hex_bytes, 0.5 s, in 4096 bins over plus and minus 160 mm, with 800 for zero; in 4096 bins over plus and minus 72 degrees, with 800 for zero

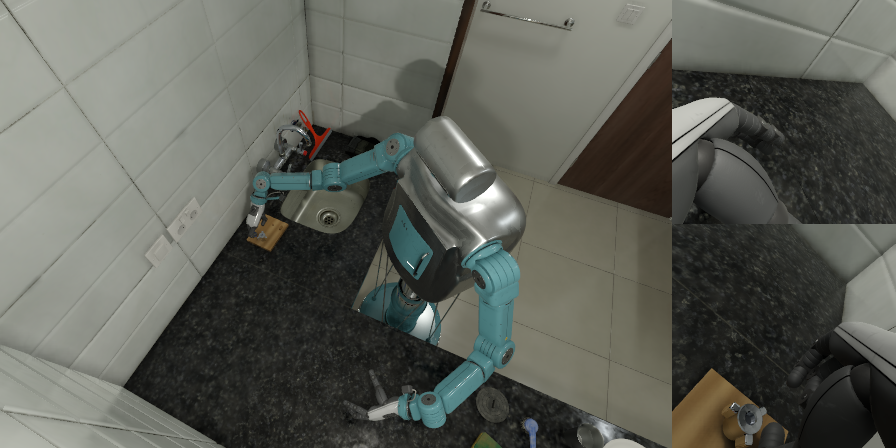R -320 1286 808, 0 100 0, -46 0 -89, 23, tips 16 20 106, 16 74 108, 6 44 74. L 71 1207 188, -58 39 71, 65 -31 70, 96, tips 15 12 123, 21 -106 124, 4 -106 125. Base. Camera 1368, 0 84 55, 100 0 0

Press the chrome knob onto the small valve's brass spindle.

81B7EA9C880E7F57FFC18800800800800800800800800800800800800800800800000800800800800800800800800800800800800
